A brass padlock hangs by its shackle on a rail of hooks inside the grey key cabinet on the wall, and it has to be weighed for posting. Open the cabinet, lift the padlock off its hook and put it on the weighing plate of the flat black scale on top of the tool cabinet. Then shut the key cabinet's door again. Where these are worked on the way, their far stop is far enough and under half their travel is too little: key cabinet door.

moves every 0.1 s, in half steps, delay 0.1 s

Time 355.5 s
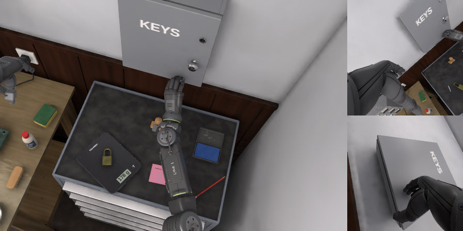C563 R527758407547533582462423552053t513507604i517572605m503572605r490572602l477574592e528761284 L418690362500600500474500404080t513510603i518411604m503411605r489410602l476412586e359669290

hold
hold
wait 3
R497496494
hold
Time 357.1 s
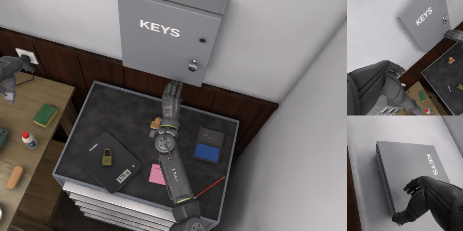C563 R523758397547532582462423552061t512503604i518576605m503576605r489576602l477576591e537765275 L418690363500600500474500404080t513510603i518411604m503411605r489410602l476412586e359669290

R473502403e546514441
R479502426i500501500
R487500453
hold
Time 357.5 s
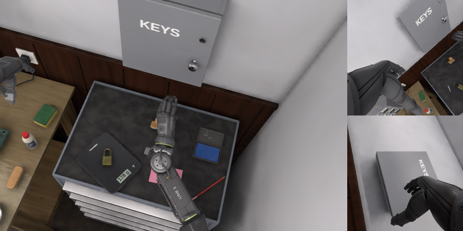C563 R520758383547533582462423552069t512498604i518580605m503580605r489580602l477580590e543766268 L418690362500600500474500404080t513510603i518411604m503411605r489410602l476412586e359669290

hold
hold
hold
hold
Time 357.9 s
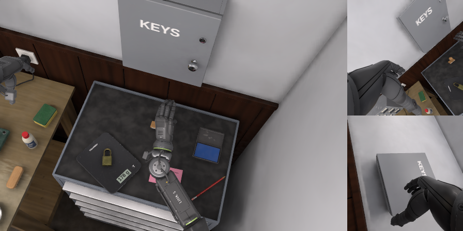C563 R519758381547533582462423552070t512498604i518580605m503580605r489580602l477580590e544767266 L418690363500600500474500404080t513510603i518411604m503411605r489410602l476412586e359669290

hold
hold
hold
hold
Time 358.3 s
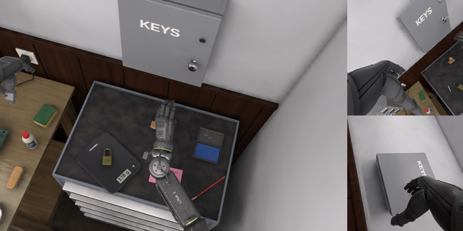C563 R519758380547533582462423552070t512498604i518580605m503580605r489580602l477580590e544767266 L418690362500600500474500404080t513510603i518411604m503411605r489410602l476412586e359669290

hold
hold
hold
hold
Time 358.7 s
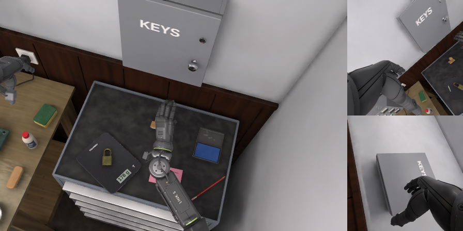C563 R519758381547533582462423552070t512498604i518580605m503580605r489580602l477580590e544767266 L418690362500600500474500404080t513510603i518411604m503411605r489410602l476412586e359669290

done
